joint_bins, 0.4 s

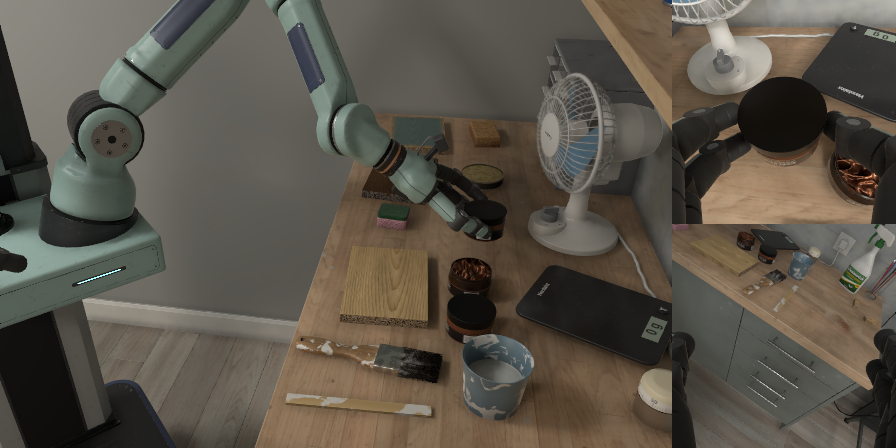R joints -3 2 1 141 74 38 -75, 473 -35 234, 42 78 -46, 90 -31 30, 152, tips 0 -92 177, 15 90 178, -15 90 178. L joints 82 26 52 120 58 -53 44, 527 708 98, 50 65 -57, 80 -60 0, 65, tips 0 44 176, 15 -46 178, -15 -41 178. Torso joints 524. Camera 1181 -50 670, -70 49 -52, 57 82 0

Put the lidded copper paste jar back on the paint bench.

128 128 128 128 127 128 128 255 128 128 128 128 128 128 128 128 128 136 145 126 143 108 103 155 84 128 128 128 128 128 128 128 128 128 128
